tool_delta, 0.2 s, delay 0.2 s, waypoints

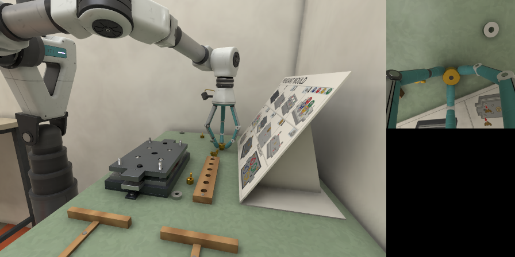R 108 223 658, 0 100 0, 93 0 37, 25, tips 0 -17 199, 17 10 199, -17 10 199. Base. Camera 1066, 0 24 97, 100 -2 0

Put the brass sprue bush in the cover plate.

R492465420501499500486t500511497i486491494m514492495 B500500500
